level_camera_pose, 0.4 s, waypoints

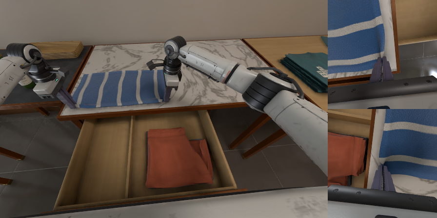R 12 465 430, -11 99 0, -10 -1 99, 4. L -440 464 388, 0 100 1, 10 1 -100, 5. Base. Head -5 52. Camera 636, 0 79 62, 100 0 0
R503616358489599500490499599004 L390616347500600501510501400005 B500500500 E500500

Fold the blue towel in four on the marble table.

R503617357490599499490500599003 L390616347500600501510501400015
